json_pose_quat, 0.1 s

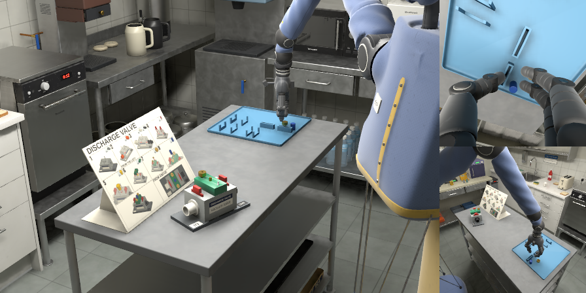R 209 -970 76, 0 1 -100, -27 -96 -1, 28, tips 0 -26 177, 15 24 178, -15 24 178. Base. Camera 775 1456 1025, -11 -91 -40, -99 13 -2
{"arm": {"position": [0.209, -0.970, 0.076], "rotation": [0.004, -0.990, 0.138, -0.001], "gripper": 0.028, "thumb": [0.000, -0.026, 0.177], "index": [0.015, 0.024, 0.178], "middle": [-0.015, 0.024, 0.178]}, "base": [0.000, 0.000, 0.000]}

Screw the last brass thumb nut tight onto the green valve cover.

{"arm": {"position": [0.187, -1.004, 0.064], "rotation": [-0.004, -0.998, 0.061, 0.000], "index": [0.015, 0.024, 0.177]}}
